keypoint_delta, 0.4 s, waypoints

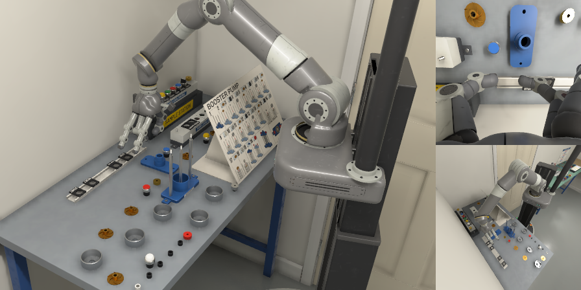R -186 961 1579, 3 100 -7, -50 -5 -87, 36, tips 0 -31 158, 30 124 157, 0 28 160, -30 124 157. Base. Camera 1903, 3 53 85, 100 -6 0

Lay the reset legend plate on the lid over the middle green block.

R410514395494501508491501500t500500500i500500500m500500500r500500500 B500500500
